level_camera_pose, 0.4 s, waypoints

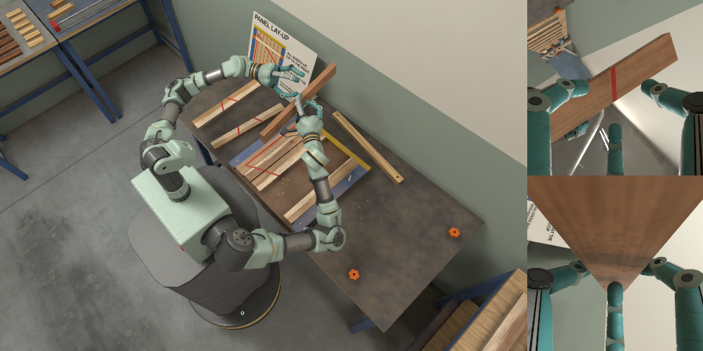R 76 946 801, -8 -2 100, 46 -89 2, 34, tips 0 -34 146, 29 18 147, -6 4 138. L 52 942 893, 92 3 -39, 39 -1 92, 67, tips 0 41 147, 36 -21 147, -36 -21 147. Base. Camera 2163, -7 88 47, 100 8 0
R519736450492498600546411502034t500500500i500500500m500500500 L513735473592503461539499592067t500500500i500500500m500500500 B500500500

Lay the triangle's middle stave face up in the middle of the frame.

R519736450492499600546411502019t499521492i482475489 L523736463593498463537496593067
